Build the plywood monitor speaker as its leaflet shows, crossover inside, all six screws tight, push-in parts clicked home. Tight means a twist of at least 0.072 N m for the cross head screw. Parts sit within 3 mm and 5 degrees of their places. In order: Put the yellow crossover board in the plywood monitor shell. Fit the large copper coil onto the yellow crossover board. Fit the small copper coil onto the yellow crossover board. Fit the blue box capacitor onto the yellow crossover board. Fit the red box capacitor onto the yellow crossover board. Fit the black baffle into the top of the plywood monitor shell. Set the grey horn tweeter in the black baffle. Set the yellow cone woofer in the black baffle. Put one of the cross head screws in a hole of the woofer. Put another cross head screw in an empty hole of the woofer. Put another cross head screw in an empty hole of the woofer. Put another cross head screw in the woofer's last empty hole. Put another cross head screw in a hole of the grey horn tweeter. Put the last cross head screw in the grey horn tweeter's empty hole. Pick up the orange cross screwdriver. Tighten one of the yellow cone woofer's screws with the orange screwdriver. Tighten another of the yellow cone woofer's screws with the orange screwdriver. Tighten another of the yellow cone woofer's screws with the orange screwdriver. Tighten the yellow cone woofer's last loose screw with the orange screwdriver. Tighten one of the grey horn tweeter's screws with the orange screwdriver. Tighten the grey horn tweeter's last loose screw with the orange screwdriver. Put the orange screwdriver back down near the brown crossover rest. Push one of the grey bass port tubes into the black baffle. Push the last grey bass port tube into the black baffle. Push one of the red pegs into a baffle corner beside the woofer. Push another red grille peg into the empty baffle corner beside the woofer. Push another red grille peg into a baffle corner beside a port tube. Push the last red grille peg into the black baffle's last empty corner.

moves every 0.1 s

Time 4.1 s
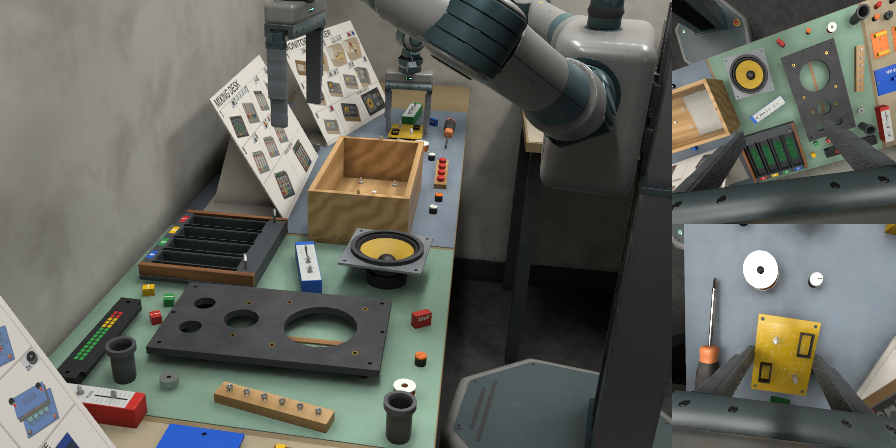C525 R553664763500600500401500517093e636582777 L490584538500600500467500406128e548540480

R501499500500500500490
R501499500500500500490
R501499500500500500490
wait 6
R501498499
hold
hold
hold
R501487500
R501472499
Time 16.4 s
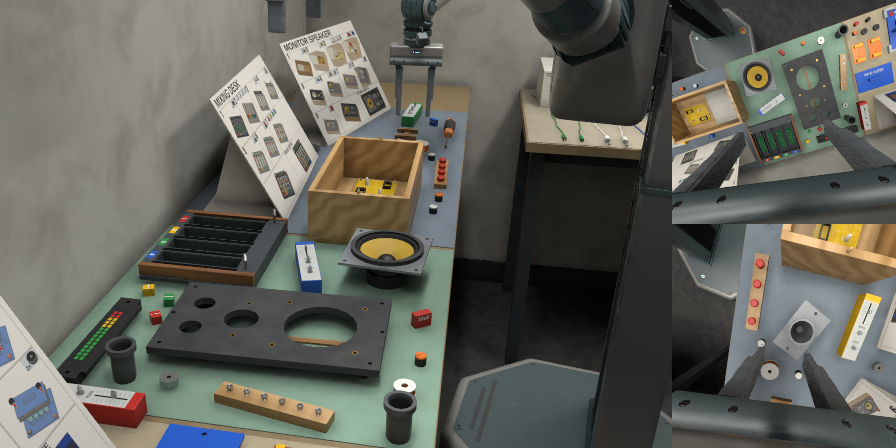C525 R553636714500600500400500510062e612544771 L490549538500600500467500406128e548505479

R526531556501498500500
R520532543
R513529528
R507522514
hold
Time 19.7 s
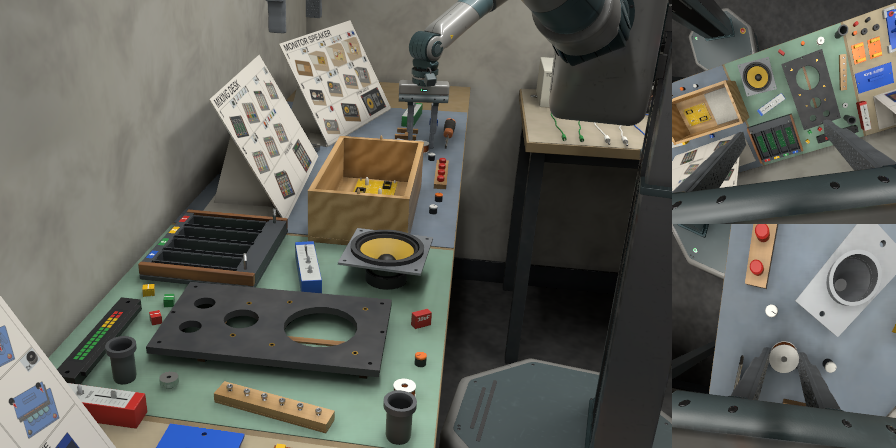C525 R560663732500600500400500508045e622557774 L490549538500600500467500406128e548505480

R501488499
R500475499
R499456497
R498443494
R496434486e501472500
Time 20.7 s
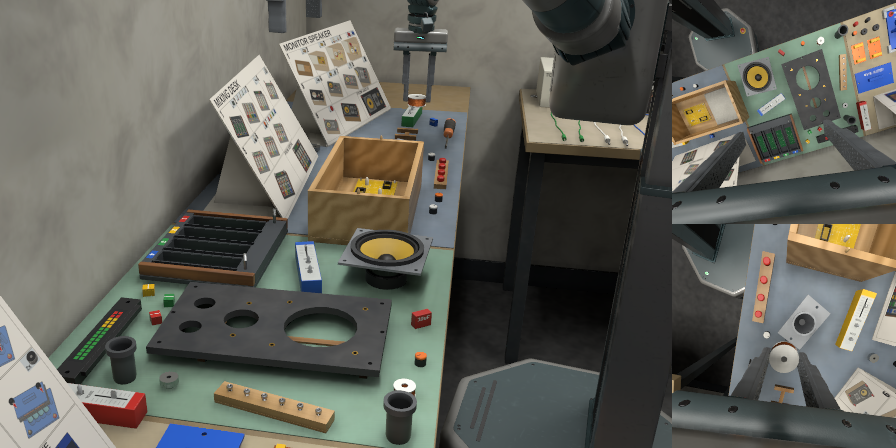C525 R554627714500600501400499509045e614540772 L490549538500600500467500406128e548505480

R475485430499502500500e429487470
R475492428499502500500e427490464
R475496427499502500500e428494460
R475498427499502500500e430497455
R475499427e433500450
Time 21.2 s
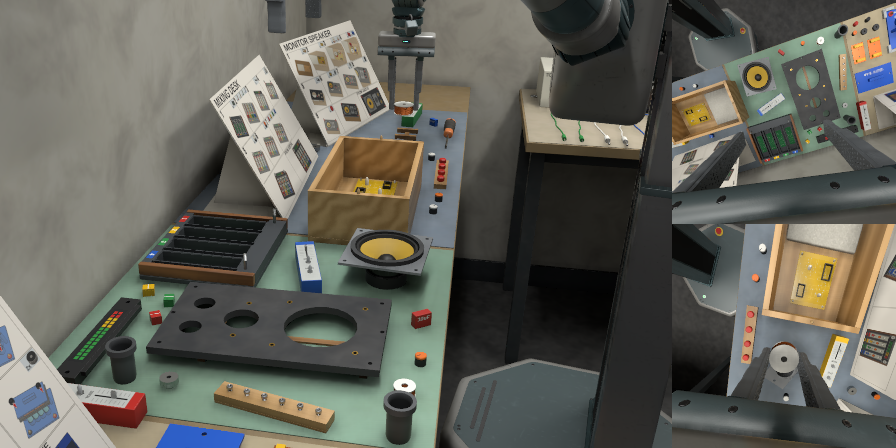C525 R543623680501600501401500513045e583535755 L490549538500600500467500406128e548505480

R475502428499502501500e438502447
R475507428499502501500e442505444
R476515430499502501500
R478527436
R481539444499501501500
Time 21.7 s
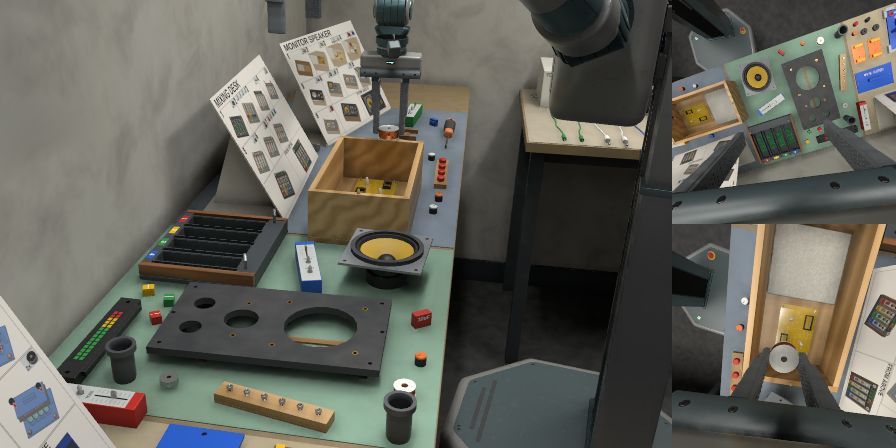C525 R533630649501600500401501515045e558538730 L490549537500600500467500406128e548505480

R485550458
R490555472500501501500
R496549486e489534482
R499538495e495525491
R501522500e499514498
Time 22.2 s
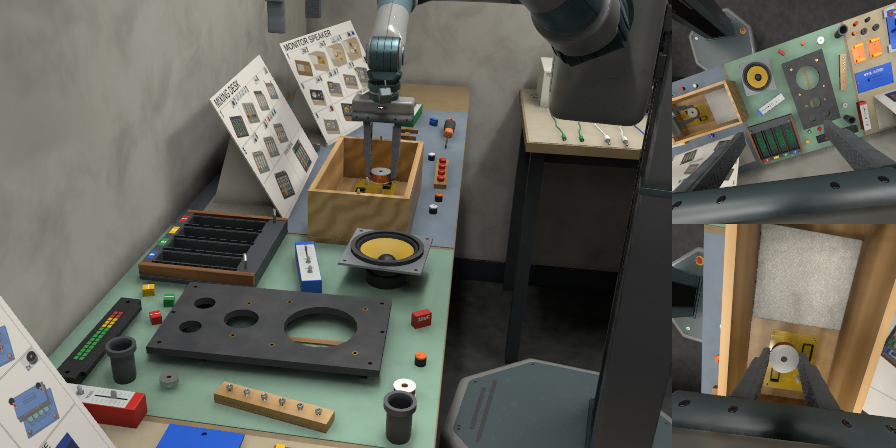C525 R529650639500600500401500516045e550553717 L490549538500600500467500406128e548505480

Re500507500
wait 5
R501499501
hold
hold
R501500502
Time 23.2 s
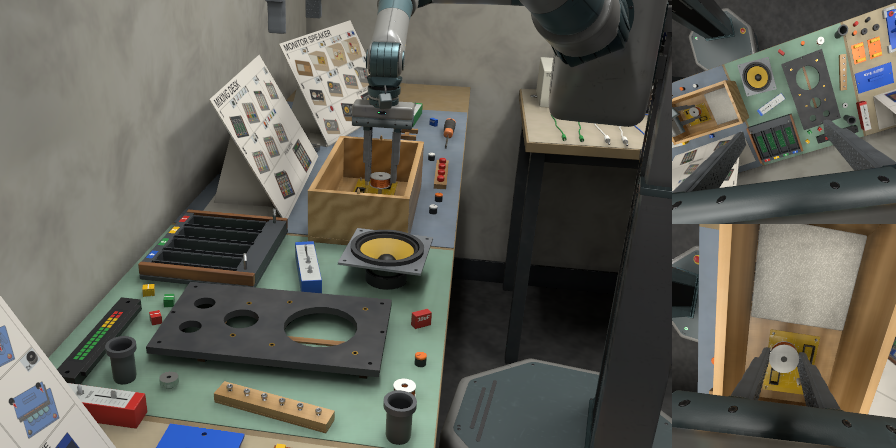C525 R529652639500600500401500516045e550555717 L490549538500600500467500406128e548505480

R501502502
R501509502
R501515501
R501518500
R501515500
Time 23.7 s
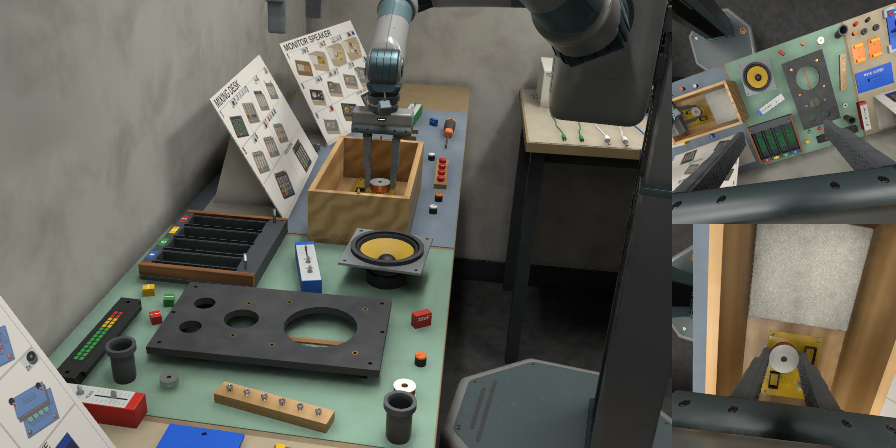C525 R529656640500600500401500516045e550558716 L490549538500600500467500406128e548505480

R501509501
hold
hold
hold
hold
R502500501 L505508494500500500460e499512493
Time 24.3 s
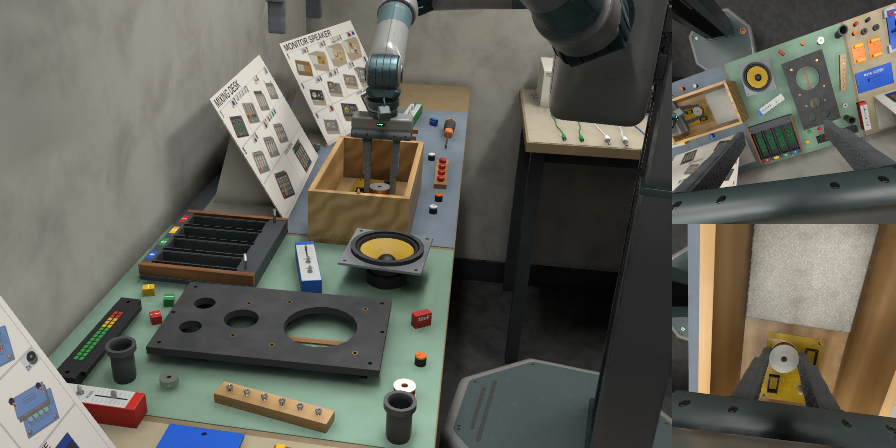C525 R529658640500600500401500516045e550560716 L490549537500600500467500406128e548505480

R502500501499500500510 L510518486500500500460e500528484
R502500501500500500509 L516533474500500500460e504548473
R501499500 L520543466500500500460
L524551459500500500460
L526555457
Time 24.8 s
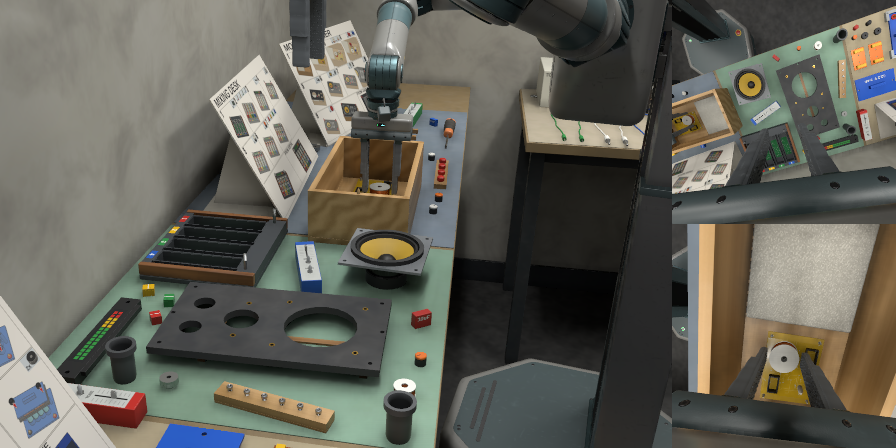C525 R529659640500600500401500516054e550560716 L496564527500600500467500406048e552524469

L527556456
L527557456
L527557456
R501498501 L526558456e543561480
R501488501 L526557455e547554484
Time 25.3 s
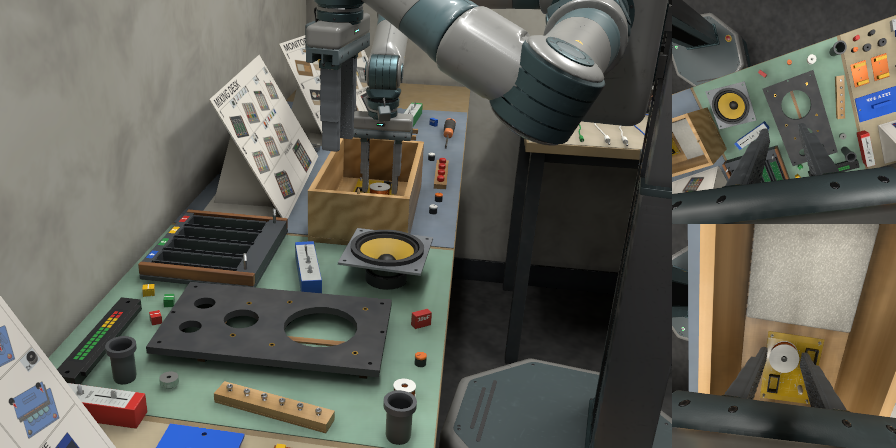C525 R529658640500600500401500516054e550560716 L508589508500600501466501406048e568554457

R502475501 L527557454e553549486
R503459504 L528557454e554546490
R504446509 L527557455e554544494
R510439521 L527557456e553541498
R516439535 L526557456e552536501
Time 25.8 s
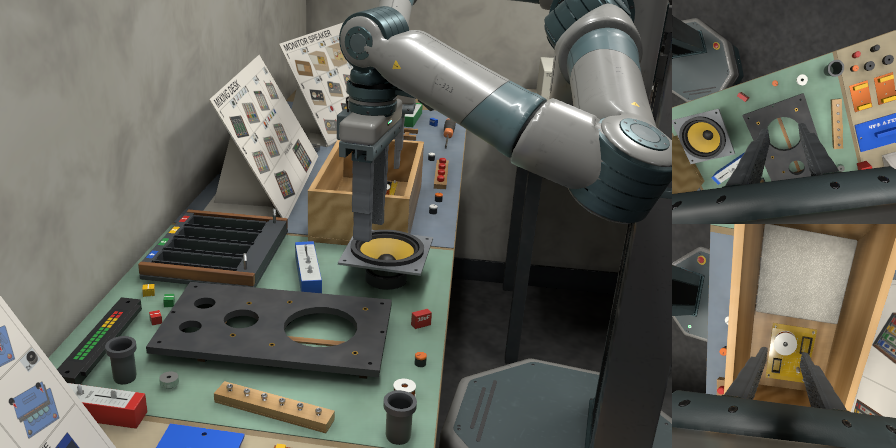C525 R530641643500600500401500516054e552548721 L519614488500600501466501406048e592575454

R522448550 L525558458e549530503
R526460560 L524558460e548513500
R530474568 L521558465e543493496
R532485573 L519556468
R533492575e565495558 L514547477
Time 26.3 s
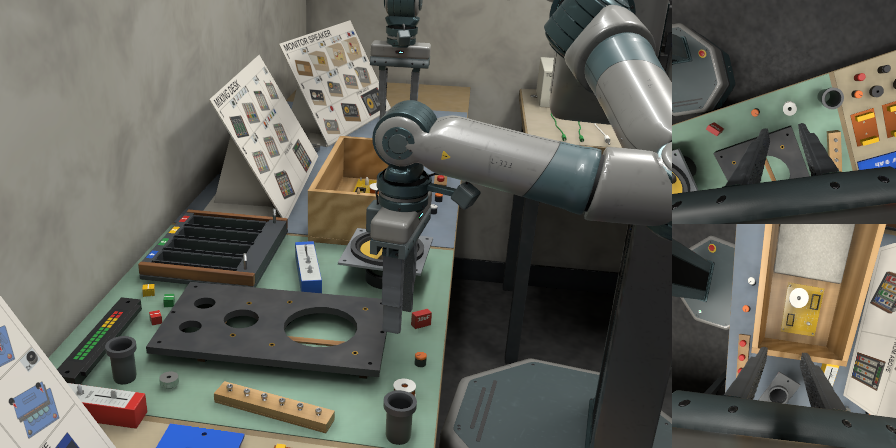C525 R540625668499600500401499516054e571536745 L529640471501600501466501406048e612580454

R533495576e570498554 L508537486
R532496573e571499547 L504522494
R531497569e571502541
R526498557e559503530
R520499543
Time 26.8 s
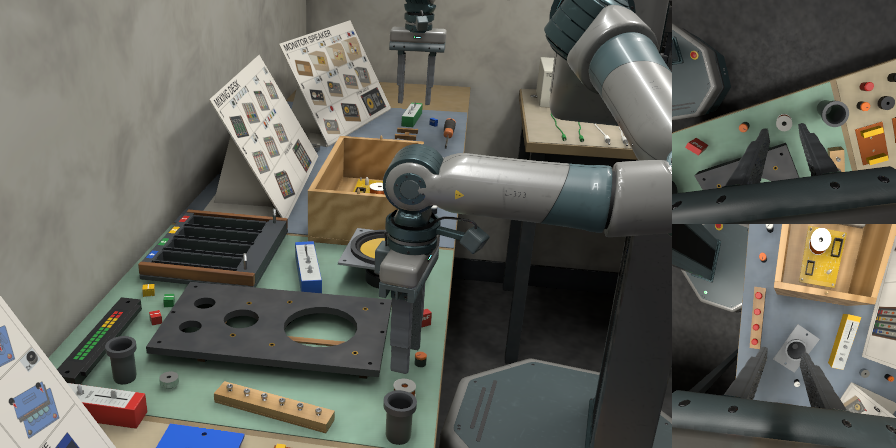C525 R551623696499600500401499516054e601536766 L531650468500600500466501406048e615581454

R512499525
hold
hold
hold
hold
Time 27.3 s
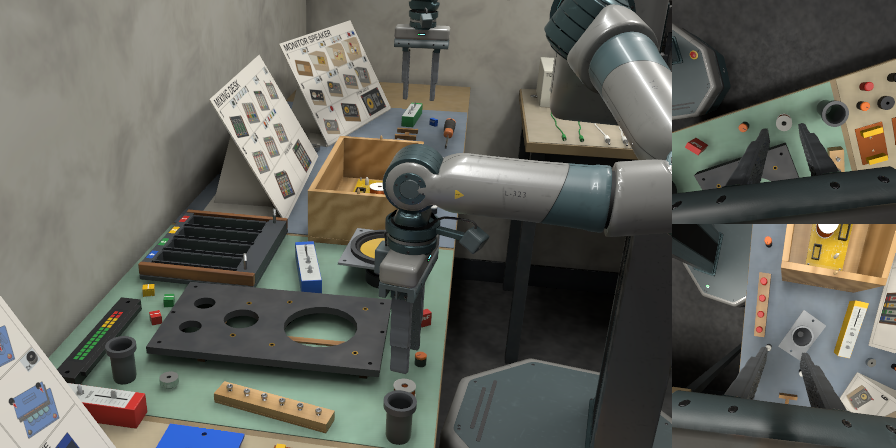C525 R555623705500600500401500516054e607537769 L531650468500600500466500406048e615581454

hold
hold
R501500501 L502499501
L502498501
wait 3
L502509500
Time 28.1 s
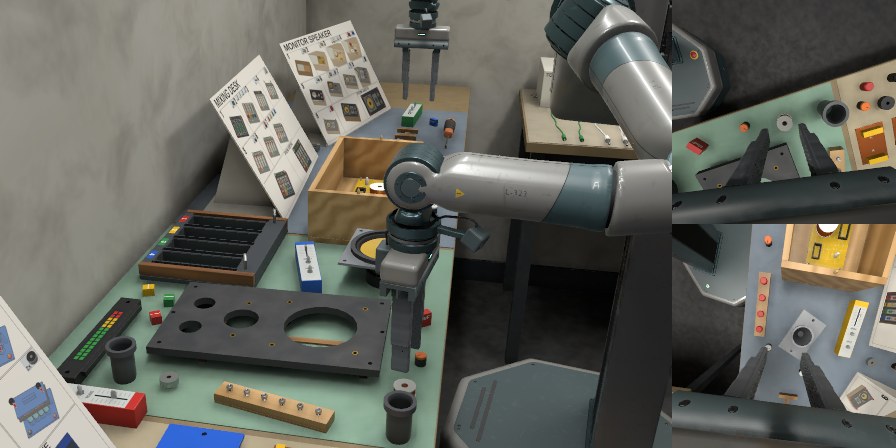C525 R555623705500600500401500516054e607537769 L531650468500600500466500406048e615581454

L502520499
L502529499
L501530499e498507502
L501526500e498509503
L501520500
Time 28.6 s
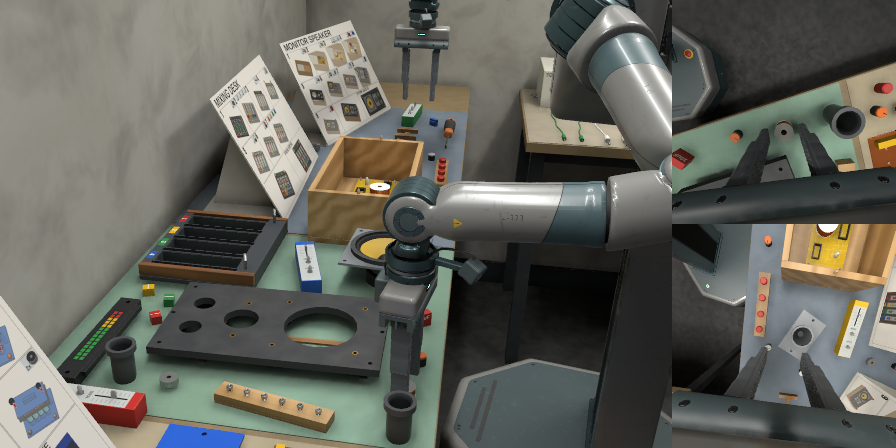C525 R555623705500600500401500516054e607537769 L532662467501600500466500406048e615583455

L501512501
hold
hold
L501499500500500501460
L501498500500500501460
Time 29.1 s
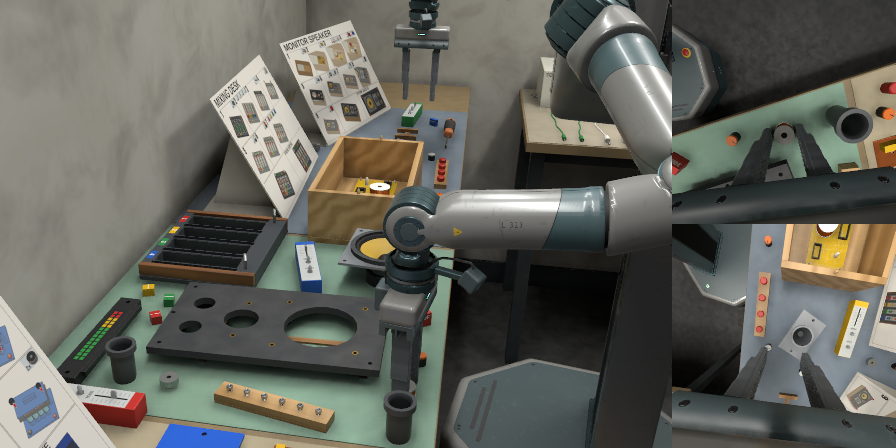C525 R555623705500600500401500516054e607537769 L532664467500600500466500406031e615583455

L501498500500500500460
hold
hold
L501499501
hold
hold
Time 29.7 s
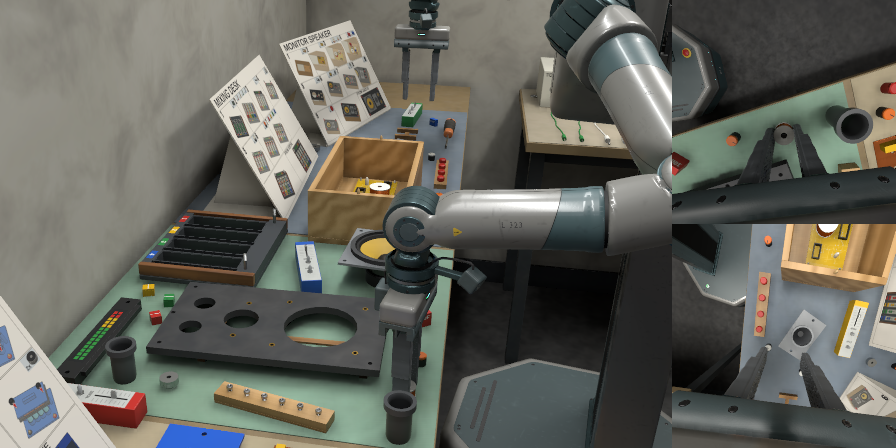C525 R555623705500600500401500516054e607537769 L532664468500600500466500406031e615583455

L501486501
L501472501
L501453503e502491497
L502440508e500490497
L501432518e494488496
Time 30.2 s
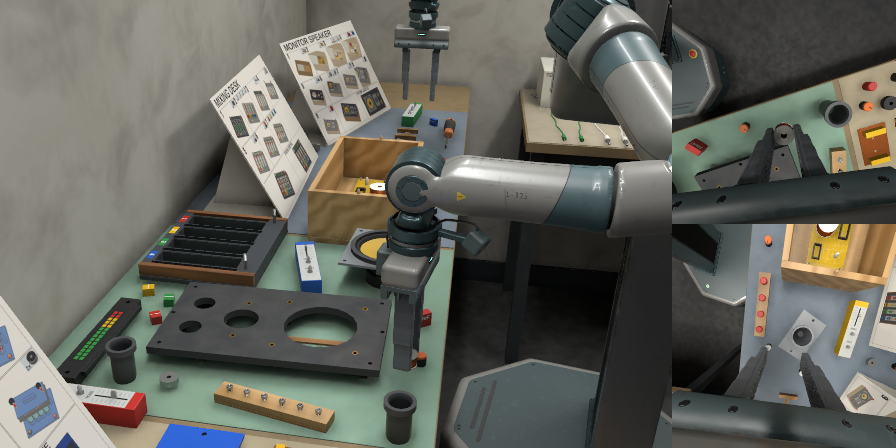C525 R555623705500600500401500516054e607537769 L531648469500600500467500406031e616581454

L501430530e486475493
L500438546e478471492
L500448559500501500500e471464492
L500464570
L501477577
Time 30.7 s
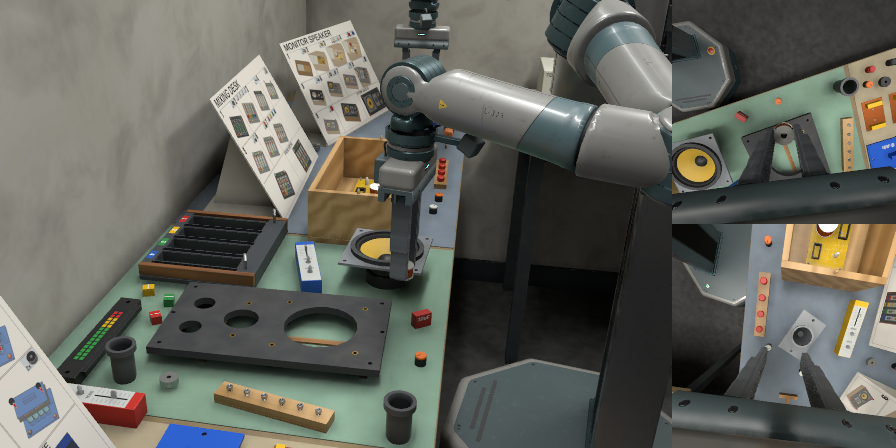C525 R555623705500600500401500516054e607537769 L530626491499600499466499406031e607569451

L500488581501501499500
L500495582e434476506
L500498582501502499500e425473512
L501499583
L501499583
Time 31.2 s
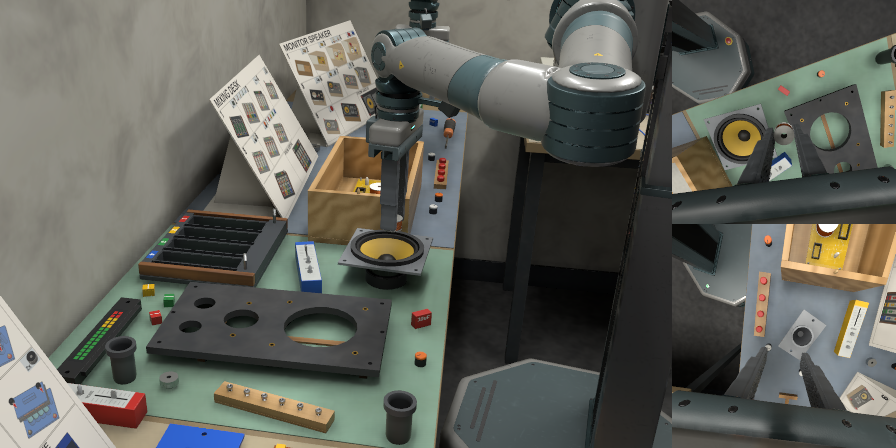C525 R555623705500600500401500516054e607537769 L528624525500600499464499407031e578557454

L501499583501501500500e409464539
L501499583e407461550
L501499583502501500500e409463562
L500500583501501500500e412467572
L500500583e419473579
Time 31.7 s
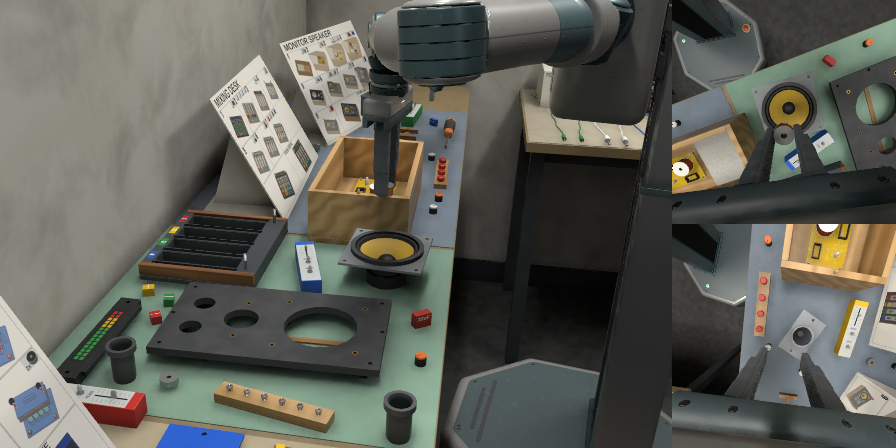C525 R555623705500600500401500516054e607537769 L527624557499600499463499407031e538542475

L500500583501502500500e428479585
L501499583e438483589
L501499583e447488591
L501499583501501500500e456490590
L500500582e465493589
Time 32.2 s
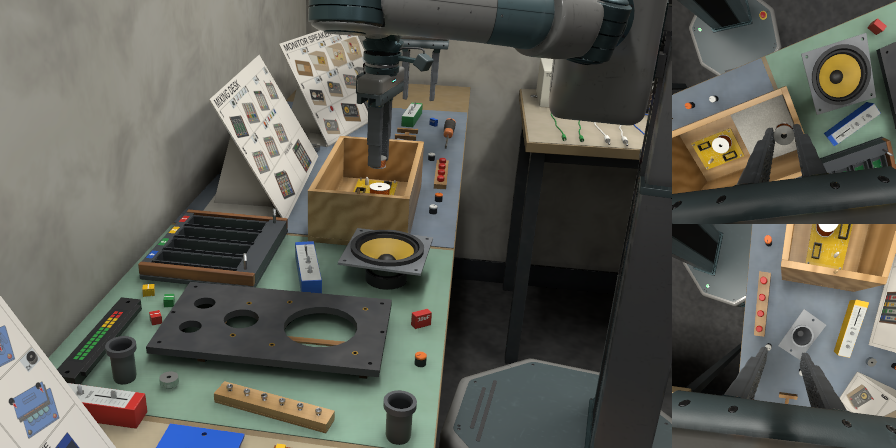C525 R555623705500600500401500516054e607537769 L525624596500600499461498408031e510534513

L500500582501501500500e474494589
L500500582
L500501582501501500500
L500506581
L499513579502501500500
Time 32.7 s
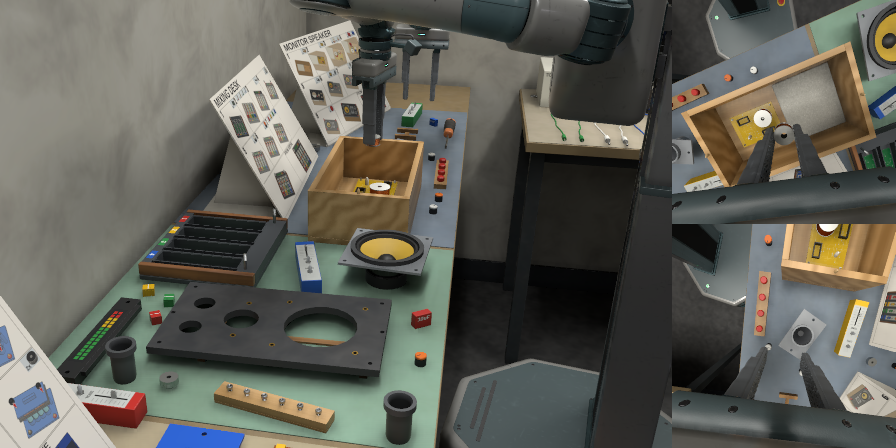C525 R555623706500600500401500516054e607537769 L524625627500600498460499408031e501533550

L499526574502501501500e501522575
L499539566e504528568
L500551551501501501500
L499557535
L499553519
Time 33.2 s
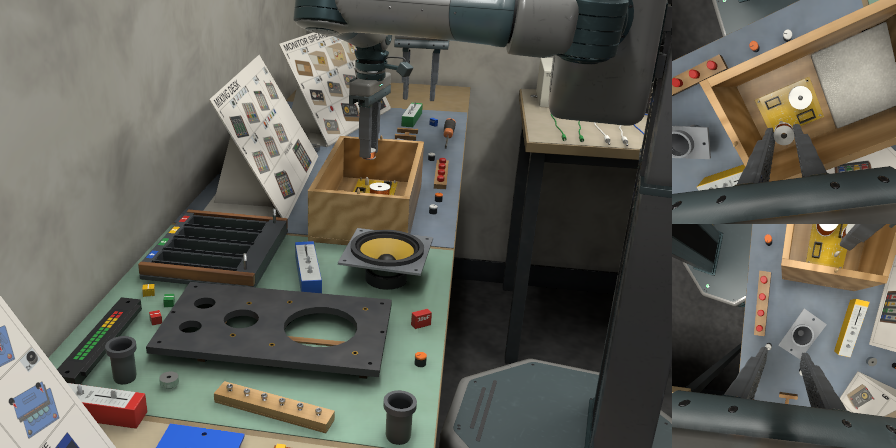C525 R555623706500600500401500516054e608537769 L523644655500600499459499409031e501546577

L499542508
L500525501
hold
hold
hold
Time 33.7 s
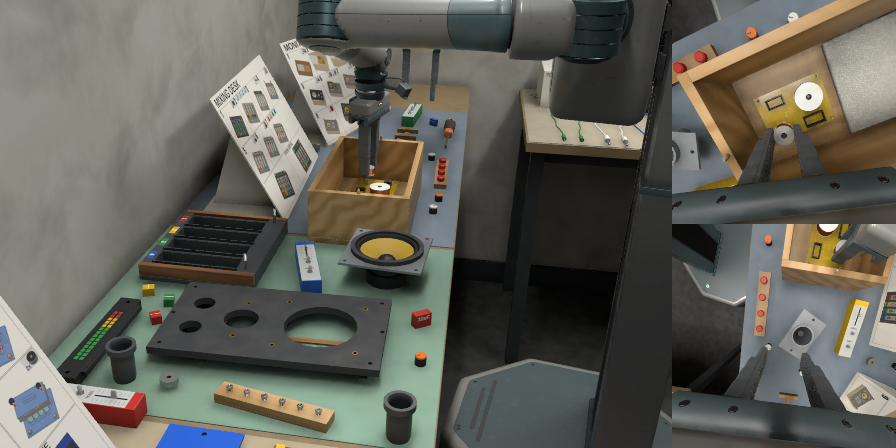C525 R555623706500600500401500516054e608537769 L523653656500600500459499409031e502554580

hold
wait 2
L499499497
L499500497
hold
hold
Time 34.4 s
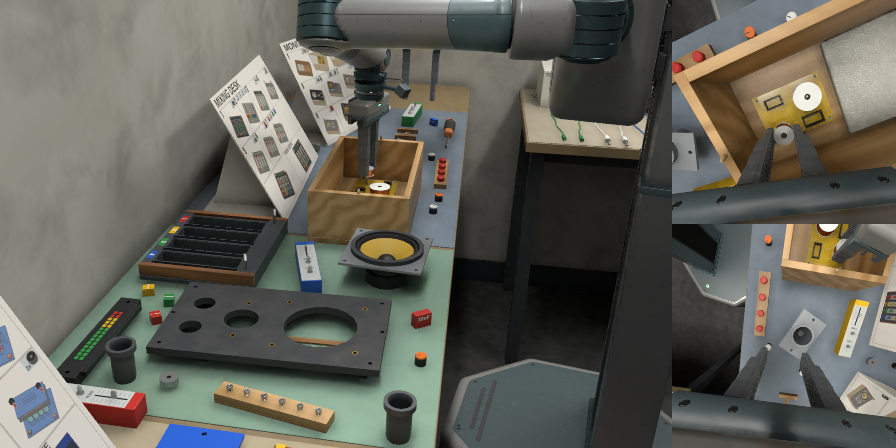C525 R555623706500600500401500516054e608537769 L522653655500600499459499409031e501554579

hold
L501499499
L501501500
L501508500
L501515500e501508503
L501517499
L501514499
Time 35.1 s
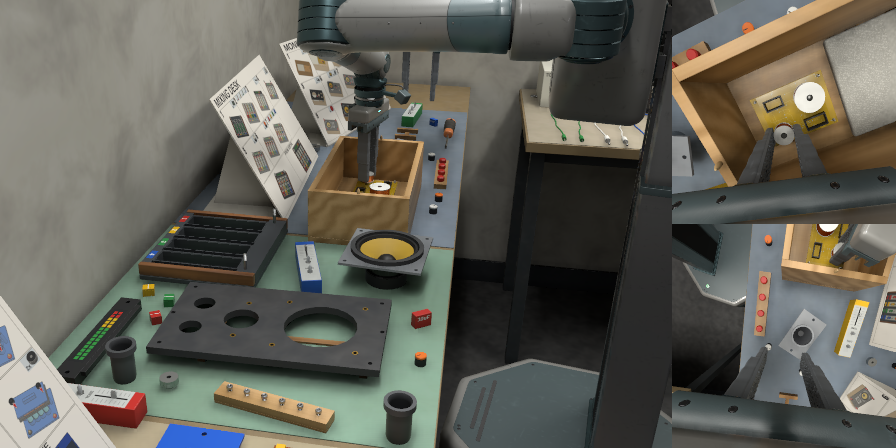C525 R555623706500600500401500516054e608537769 L523657655500600499459499409031e502556581

hold
hold
hold
R504501510500503500486
R508504524500507500500 L500499499500500500510
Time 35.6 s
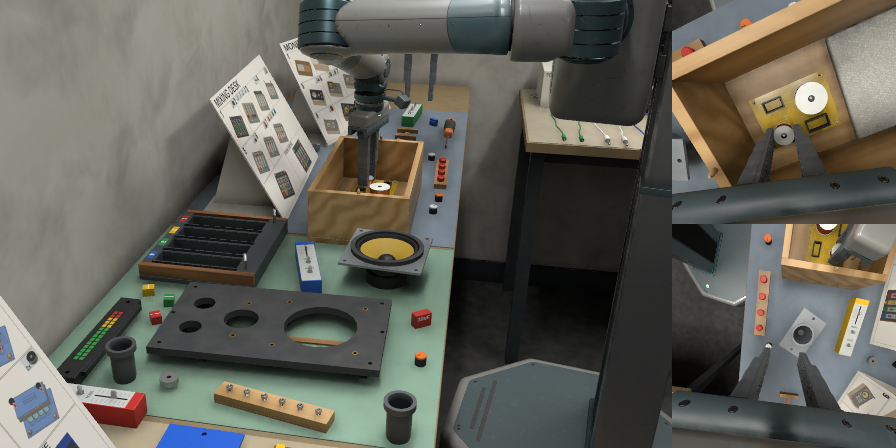C525 R555624707500600500402500518040e608537769 L523659655500600500459500409036e502557581

R513508544500512500500 L500499499500500500509
R518512558500516500500e555512516 L501498499
R521514568500519500500e561513514
R522515572500520500500e559513510
R522515573501520500500e556514507
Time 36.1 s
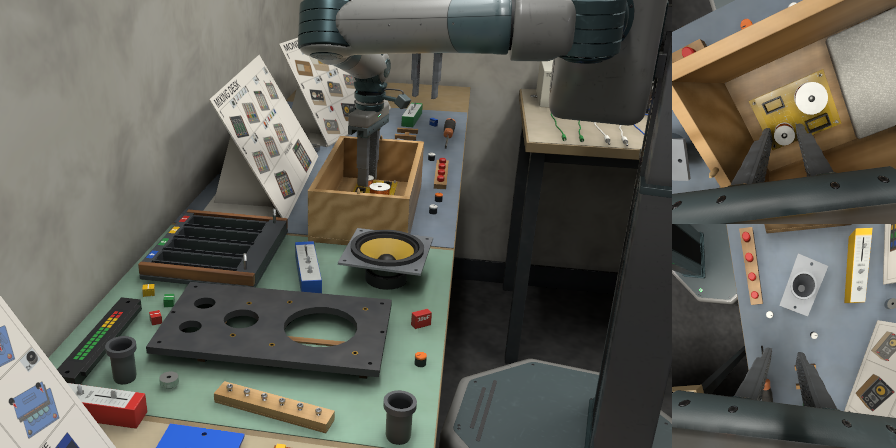C525 R562629734500600499409500542040e631542776 L523659656500600499459499409040e502557581

R522514574501520500500e552513504
R522515575501520500500e544511501
R522516575501520500500 L501498499
R522518575501520500500 L501489499
R522520573501520500500 L500478498
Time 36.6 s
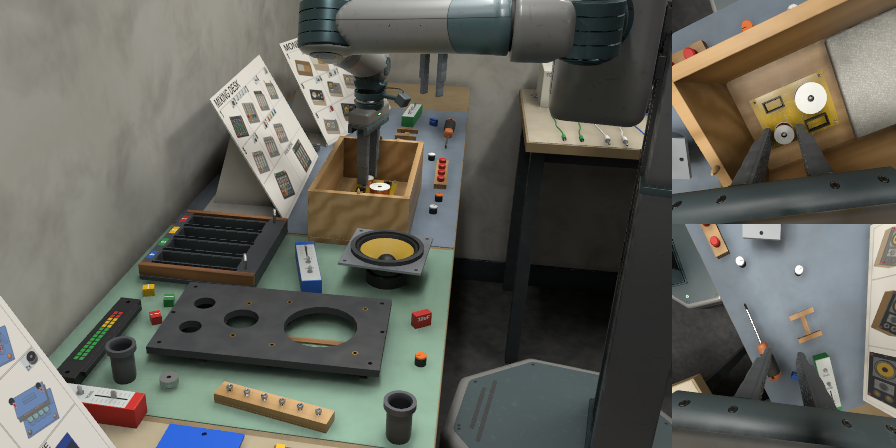C525 R570637767500600499426501567040e651548777 L523657655500600500459499409040e502557580

R521524568501519500500 L499465491
R518528560501517500500 L497456482e495470479
R513529544502512500500 L494454465e494465465
R508526526502507500500 L492456450
R503518511 L490463437
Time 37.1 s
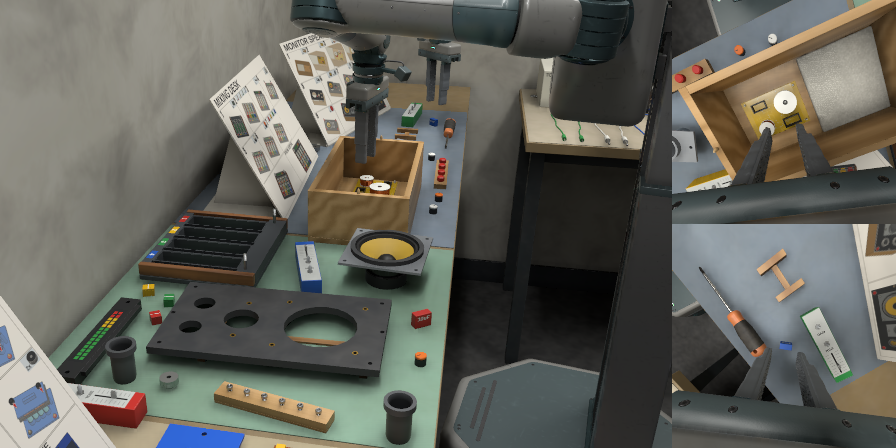C525 R576649789500600499441501580040e655551777 L521640643499600500459500409040e500545569

L489468432
L489474428e502481427
L489478427e507484426
L489479427e512485425
L489481427
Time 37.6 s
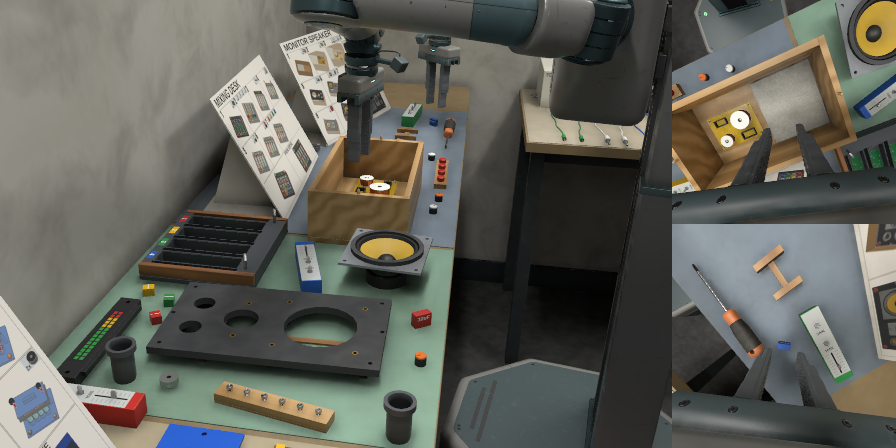C525 R576651789500600500441500581040e655552777 L517630616499600500459500409040e502536536

L489481430
L490483435
L492487447
L494490461
L497494477
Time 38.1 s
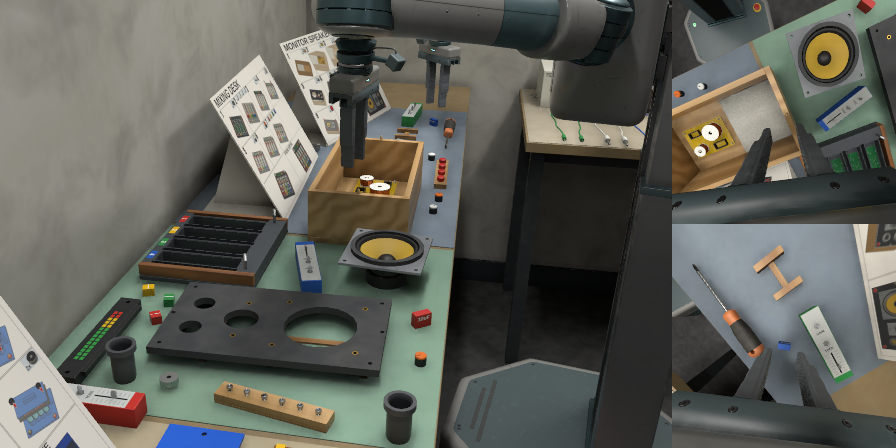C525 R576650789500600500441500581040e655552777 L513623589500600500459500409040e513534508

hold
L500499497
hold
hold
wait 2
R501498498
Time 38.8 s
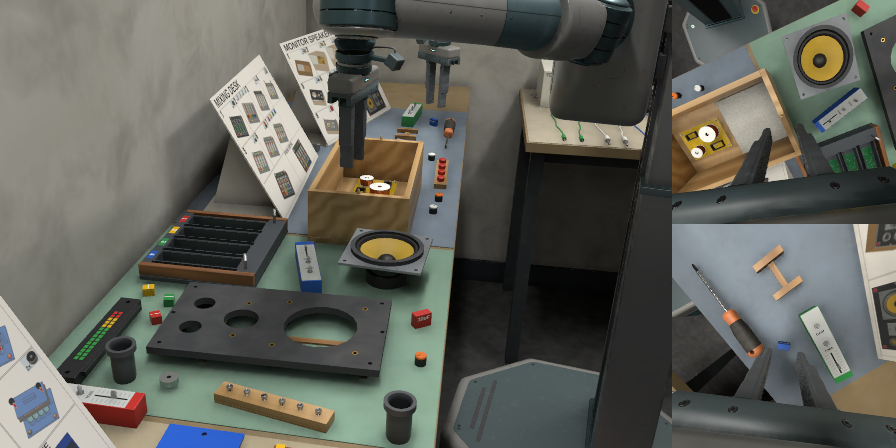C525 R576650789500600500441500581040e654552777 L513623588500600500459499409040e514534506

R500498497
R500498497
hold
hold
hold
R500508499500499500500
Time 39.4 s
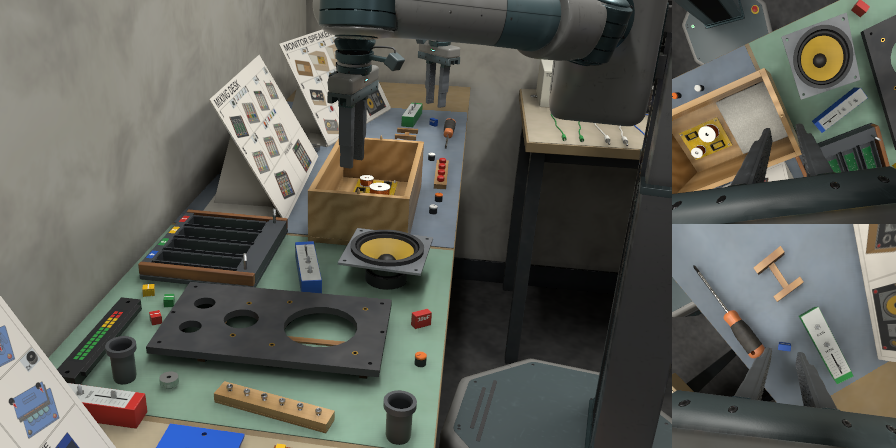C525 R576650789500600500441500581040e655552777 L513623588500600499459499409040e514534506

R500518498
R500527498500498500500
R500528499
R500524499
R501518499
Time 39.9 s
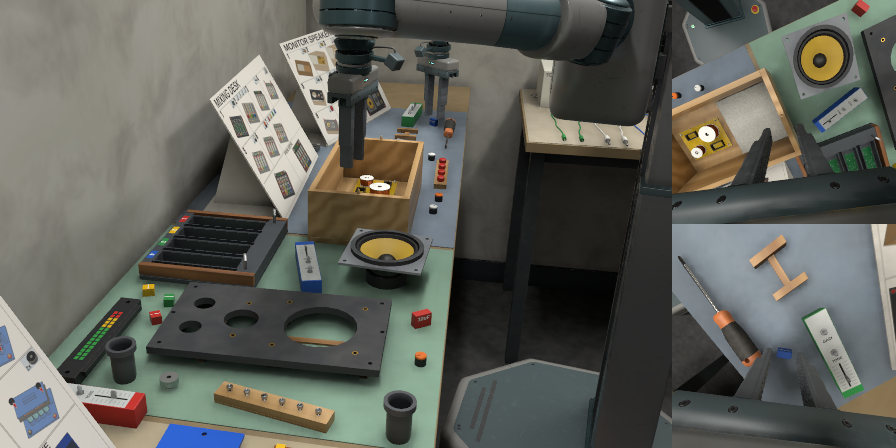C525 R575659788500600500439501579040e651554777 L513623588500600500459499409040e514534506

R501510499
hold
hold
R501499499500500500460
hold
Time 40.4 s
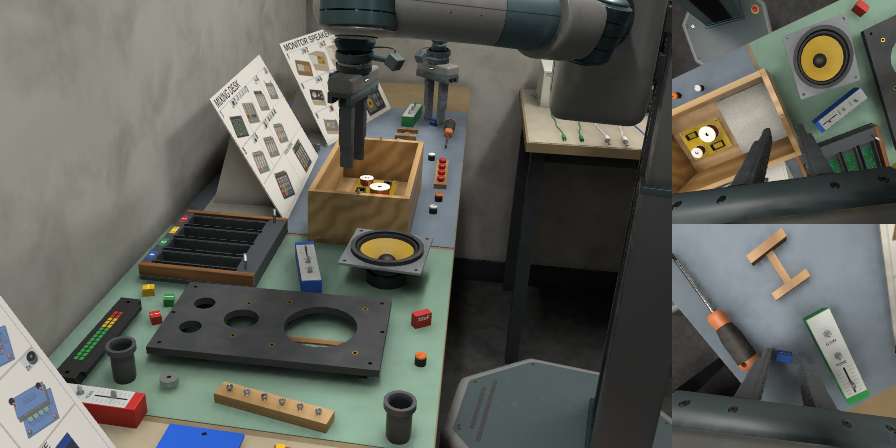C525 R575663788500600500439500579028e650555777 L513623588500600500459499409040e514534506

hold
hold
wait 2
R500487499
R500473498
R499454496500501500500e512488500
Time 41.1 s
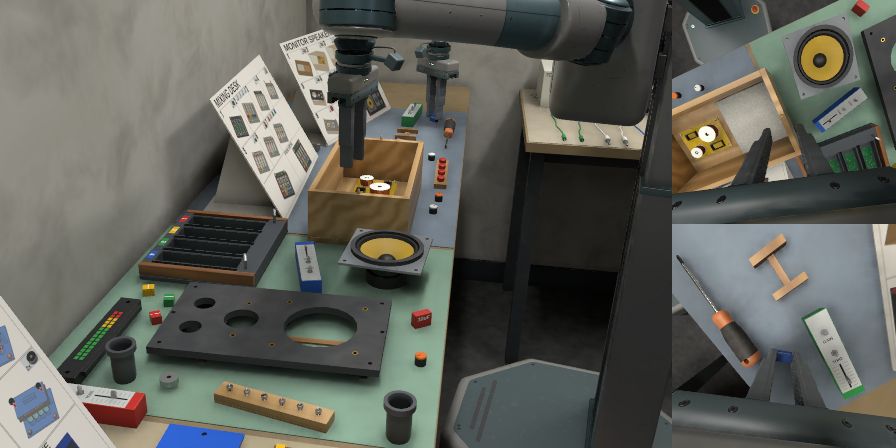C525 R575658788500600500439500579024e651554777 L513623588500600499459499409040e514534506

R498440492e515486499
R495432482500503500500e511485498
R492431472500505500500e505486499
R486438457500507499500e496485500
R482448445500509499500
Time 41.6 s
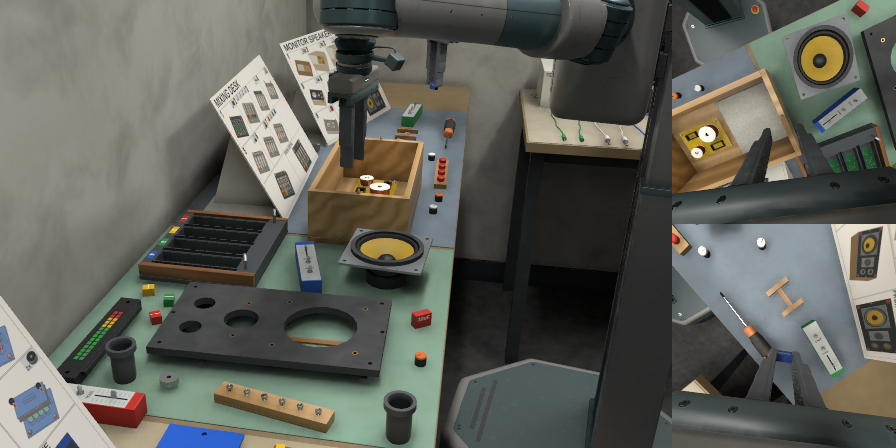C525 R572631778499600500445500583024e657548777 L513623588500600499459499409040e514534506

R479463435500511499500
R477476428499513499500
R476487425499513500500e459487501
R476494423499513500500
R476498423499513500500
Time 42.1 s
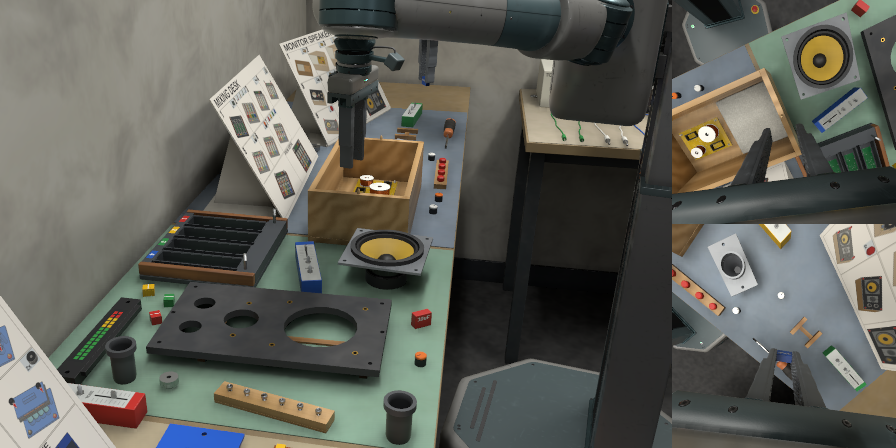C525 R563623747500600501461499592024e643543777 L513623588500600499459499409040e514534506

R475499422499514500500
R475500422499514500500e434489491
R475499422499514500500e429489486
R476499422499513501500e428487481
R476499422499513501500
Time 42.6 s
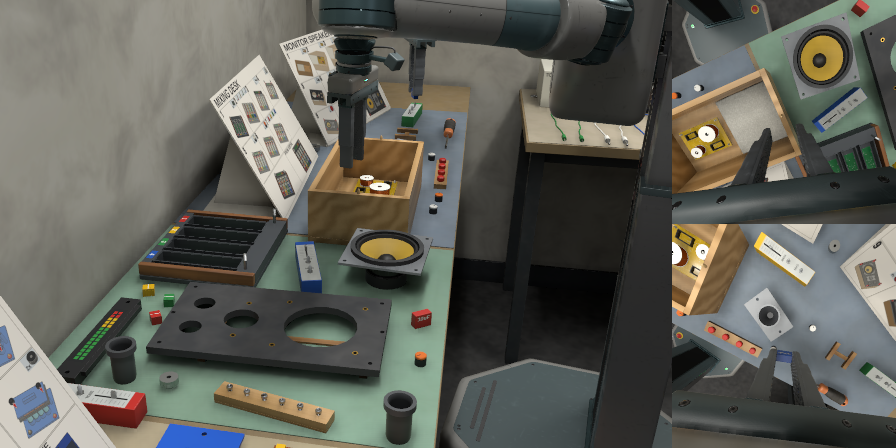C525 R554623717500600501479500598024e616538772 L513623588500600499459499409040e514534506

R476499423499513501500
R475500423499514500500
R475501424499514500500e425496459
R476503424499513500500e427497453
R476509425500513501500
